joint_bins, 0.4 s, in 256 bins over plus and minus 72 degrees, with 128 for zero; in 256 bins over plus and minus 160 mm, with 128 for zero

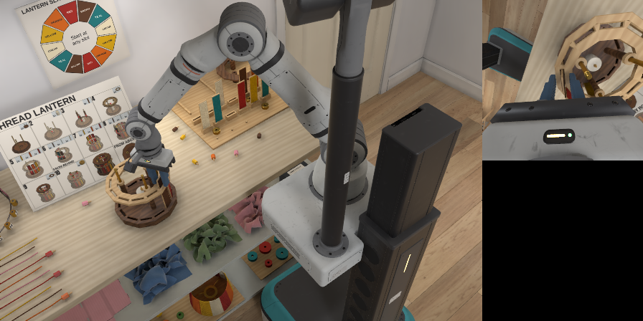R joints -53 30 107 0 43 -73, 368 407 135, 0 0 -100, 81 58 0, 26. Torso joints 505. Base. Camera -519 619 1092, 61 -33 -72, -56 -83 -9

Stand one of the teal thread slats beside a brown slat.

135 118 128 128 138 127 60 128 128 128 128
